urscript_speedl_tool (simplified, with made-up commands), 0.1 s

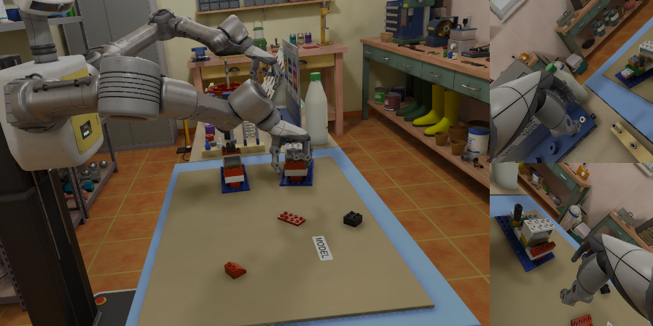R 90 423 995, 0 100 0, 96 0 28, 43, tips 12 10 132, 17 90 133, 7 47 80, -11 44 71. L 50 292 1445, 0 100 0, -99 0 17, 44, tips 14 -21 134, 26 -81 135, 7 -81 135, -11 -44 71. Base. Camera 520, -4 37 93, 100 9 0

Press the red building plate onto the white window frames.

right: speedl(in_tool([-0.187, -0.112, 0.075, -0.02, 0.05, -0.86]), a=5)
right: rq_move(181)
right: set_thumb([0.007, 0.035, -0.027])
right: set_index([0.001, -0.036, -0.016])
right: set_middle([0.000, 0.000, 0.000])
right: set_ring([0.000, 0.000, 0.000])
left: speedl(in_tool([0.000, 0.000, 0.000, 0.00, 0.00, 0.00]), a=5)
left: rq_move(147)
left: set_thumb([0.000, 0.000, 0.000])
left: set_index([0.000, 0.000, 0.000])
left: set_middle([0.000, 0.000, 0.000])
left: set_ring([0.000, 0.000, 0.000])
set_base([0.000, 0.000, 0.00])
